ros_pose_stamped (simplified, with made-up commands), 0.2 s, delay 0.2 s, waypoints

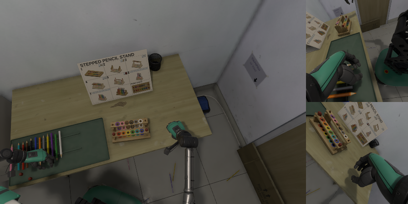R 607 -219 900, 10 -7 -99, 62 78 1, 24, tips 15 27 124, 21 66 125, 4 66 126, -13 67 122, -28 69 110. L 210 352 826, -25 -19 -95, -76 65 7, 21, tips 15 -29 124, 24 -64 125, 7 -65 125, -10 -40 66, -21 -39 59. Base. Camera 271 -228 1937, 41 16 -90, 37 -93 1
right_pose: {position: {x: 0.6067, y: -0.2190, z: 0.8995}, orientation: {x: 0.329, y: 0.942, z: -0.016, w: 0.058}}
right_gripper: {position: 0.0238}
right_thumb: {thumb_x: 0.0153, thumb_y: 0.0274, thumb_z: 0.1243}
right_index: {index_x: 0.0211, index_y: 0.0663, index_z: 0.1254}
right_middle: {middle_x: 0.0040, middle_y: 0.0661, middle_z: 0.1255}
right_ring: {ring_x: -0.0126, ring_y: 0.0666, ring_z: 0.1217}
right_little: {little_x: -0.0281, little_y: 0.0687, little_z: 0.1096}
left_pose: {position: {x: 0.2102, y: 0.3521, z: 0.8259}, orientation: {x: 0.418, y: -0.895, z: 0.035, w: 0.154}}
left_gripper: {position: 0.0209}
left_thumb: {thumb_x: 0.0151, thumb_y: -0.0286, thumb_z: 0.1245}
left_index: {index_x: 0.0242, index_y: -0.0644, index_z: 0.1251}
left_middle: {middle_x: 0.0066, middle_y: -0.0646, middle_z: 0.1250}
left_ring: {ring_x: -0.0098, ring_y: -0.0401, ring_z: 0.0660}
left_little: {little_x: -0.0214, little_y: -0.0392, little_z: 0.0595}
base: {forward: 0.0000, left: 0.0000, turn_left: 0.000}

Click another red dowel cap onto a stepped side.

right_pose: {position: {x: 0.6067, y: -0.2191, z: 0.8989}, orientation: {x: 0.325, y: 0.944, z: -0.015, w: 0.058}}
right_gripper: {position: 0.0240}
right_thumb: {thumb_x: 0.0156, thumb_y: 0.0275, thumb_z: 0.1242}
right_index: {index_x: 0.0212, index_y: 0.0664, index_z: 0.1254}
right_ring: {ring_x: -0.0125, ring_y: 0.0658, ring_z: 0.1218}
right_little: {little_x: -0.0280, little_y: 0.0688, little_z: 0.1096}
left_pose: {position: {x: 0.1312, y: 0.4188, z: 0.8085}, orientation: {x: 0.420, y: -0.907, z: 0.007, w: 0.035}}
left_gripper: {position: 0.0218}
left_thumb: {thumb_x: 0.0151, thumb_y: -0.0287, thumb_z: 0.1245}
left_index: {index_x: 0.0242, index_y: -0.0645, index_z: 0.1251}
left_middle: {middle_x: 0.0066, middle_y: -0.0647, middle_z: 0.1250}
left_little: {little_x: -0.0216, little_y: -0.0391, little_z: 0.0596}
base: {forward: 0.0001, left: -0.0002, turn_left: 0.000}
